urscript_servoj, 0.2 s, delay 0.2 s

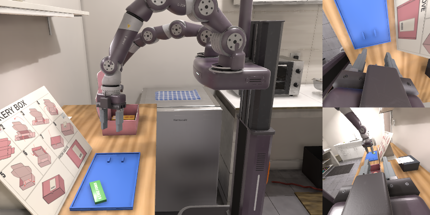R joints 19 78 11 45 -102 -103 45, 574 -144 1149, 3 100 1, 100 -3 0, 39. L joints 11 43 23 83 -12 27 67, 500 293 1017, 4 11 -99, 92 -40 0, 54. Torso joints 887. Base. Camera 328 1149 1378, -1 -95 -32, -100 2 -1
servoj([0.3398, 1.3615, 0.1868, 0.7867, -1.7823, -1.7942, 0.7783]) # right
rq_move(150) # right
servoj([0.1859, 0.7569, 0.4057, 1.4508, -0.2164, 0.4714, 1.1638]) # left
rq_move(109) # left
set_torso([0.887])
set_base([0.000, 0.000, 0.0000])

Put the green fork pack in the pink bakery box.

servoj([0.3831, 0.9111, 0.3286, 1.2503, -0.1965, 0.5997, 1.2470]) # left
rq_move(128) # left
set_base([0.000, 0.000, 0.0002])
